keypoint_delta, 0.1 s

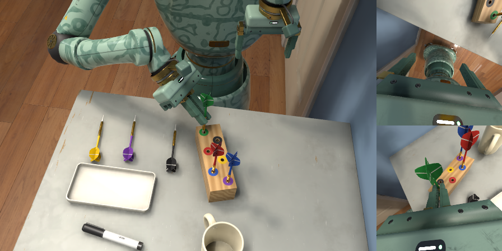R 57 708 563, 63 66 -40, -54 0 -84, 5. L 200 636 711, 0 100 0, -100 0 -5, 110. Camera 818, 2 80 61, 100 -3 0

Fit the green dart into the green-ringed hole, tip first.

R501522501496499495502499504 L500500500
